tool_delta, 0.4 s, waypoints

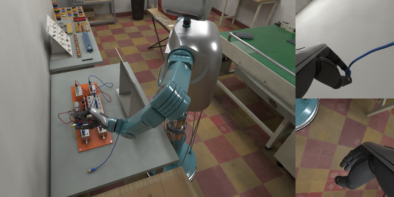R 326 1225 1347, 71 70 9, -70 67 25, 25, tips 15 27 124, 21 67 125, 4 67 126. L -281 630 541, -91 33 -25, 41 64 -65, 2, tips 10 -33 124, 16 -56 126, 7 -45 63. Base. Camera 1795, 1 67 75, 100 -2 0

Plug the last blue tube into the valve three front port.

R500500500500500500501t500500500i500500500m500500499 L426438464527501476498t504483495i502516494m500500500 B500500500
